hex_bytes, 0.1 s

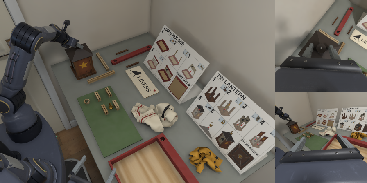R -140 779 308, 36 18 92, 93 5 -37, 110. L -366 844 1083, 31 78 54, 87 0 -50, 54. Base. Camera 1860, 0 76 65, 100 0 0

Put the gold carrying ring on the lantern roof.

8008008008008008000007FF7FF7D97FC7F37FC830800800800
